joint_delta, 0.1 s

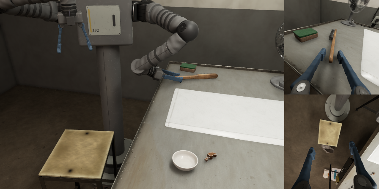R joints 107 37 -85 119 -110 119 -148, 399 -115 1111, 0 0 -100, -20 98 0, 124. L joints 87 31 -147 132 -161 149 152, 221 417 869, -13 93 -34, 99 14 0, 42. Camera 1461 125 1442, -88 6 -48, 7 100 0

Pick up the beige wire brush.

L498503501500498498502458
